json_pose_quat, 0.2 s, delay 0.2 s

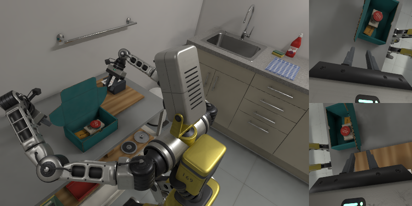R 607 -97 942, -2 56 -83, 100 4 0, 34. L 560 305 960, 10 -47 -88, -99 -16 -2, 34. Base. Camera -185 549 1676, 45 -64 -63, -75 -65 13
{"right": {"position": [0.607, -0.097, 0.942], "rotation": [0.211, -0.663, -0.690, -0.202], "gripper": 0.034}, "left": {"position": [0.560, 0.305, 0.960], "rotation": [0.154, 0.735, -0.630, 0.197], "gripper": 0.034}, "base": [0.000, 0.000, 0.000]}

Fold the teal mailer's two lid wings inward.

{"right": {"rotation": [0.211, -0.662, -0.690, -0.201]}, "left": {"position": [0.591, 0.302, 0.943], "rotation": [0.144, 0.704, -0.678, 0.151]}}
